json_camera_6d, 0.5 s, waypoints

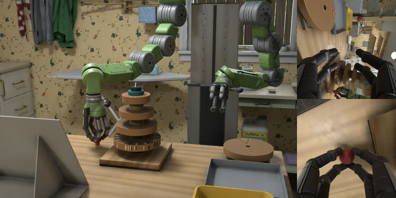R -209 154 1434, 2 97 24, 82 12 -55, 18, tips 19 -16 146, 18 18 146, -18 8 147, -18 -4 145. L 272 16 1430, -32 49 -81, -11 -87 -48, 38, tips 18 28 146, 18 -27 146, -18 -27 146, -18 27 146. Base. Camera 1391, -2 -97 -24
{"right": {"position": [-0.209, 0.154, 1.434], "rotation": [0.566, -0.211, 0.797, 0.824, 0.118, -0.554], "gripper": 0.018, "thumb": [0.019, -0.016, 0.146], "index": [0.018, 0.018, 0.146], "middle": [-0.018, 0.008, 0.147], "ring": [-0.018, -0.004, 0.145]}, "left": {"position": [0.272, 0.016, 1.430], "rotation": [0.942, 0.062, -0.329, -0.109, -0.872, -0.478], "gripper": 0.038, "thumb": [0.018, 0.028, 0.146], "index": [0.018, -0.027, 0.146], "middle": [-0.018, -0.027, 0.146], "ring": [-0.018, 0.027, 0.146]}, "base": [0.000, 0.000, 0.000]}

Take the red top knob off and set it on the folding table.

{"right": {"position": [-0.209, 0.166, 1.436], "rotation": [0.565, -0.207, 0.799, 0.825, 0.118, -0.553], "gripper": 0.003, "thumb": [0.018, -0.009, 0.143], "index": [0.020, 0.007, 0.142], "middle": [-0.017, -0.002, 0.143], "ring": [-0.017, 0.006, 0.140]}, "left": {"position": [0.272, 0.017, 1.430], "rotation": [0.942, 0.063, -0.329, -0.108, -0.873, -0.476], "gripper": 0.038, "thumb": [0.018, 0.028, 0.147], "index": [0.018, -0.027, 0.146], "middle": [-0.018, -0.027, 0.146], "ring": [-0.018, 0.027, 0.146]}, "base": [0.000, 0.000, 0.000]}
